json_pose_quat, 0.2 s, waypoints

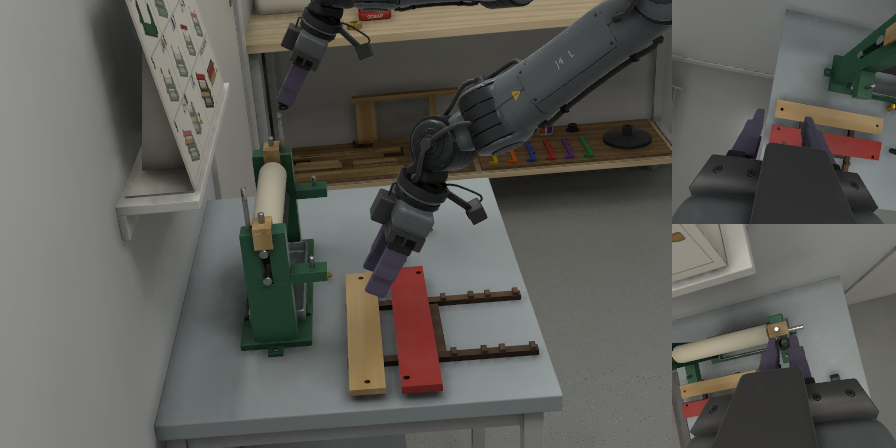R 320 -135 1056, 49 -2 -87, -6 -100 -1, 17. L 192 338 956, 47 0 -88, 1 -100 0, 54. Base. Camera 195 1562 1648, 3 -89 -45, -100 1 -9
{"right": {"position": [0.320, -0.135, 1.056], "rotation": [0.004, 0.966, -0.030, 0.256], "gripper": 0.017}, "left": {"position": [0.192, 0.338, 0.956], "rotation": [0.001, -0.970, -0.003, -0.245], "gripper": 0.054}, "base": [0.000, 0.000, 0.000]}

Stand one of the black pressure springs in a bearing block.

{"right": {"position": [0.341, -0.125, 1.067], "rotation": [0.002, 0.967, -0.004, 0.256], "gripper": 0.000}, "left": {"position": [0.192, 0.337, 0.956], "rotation": [0.000, -0.970, -0.003, -0.244]}}
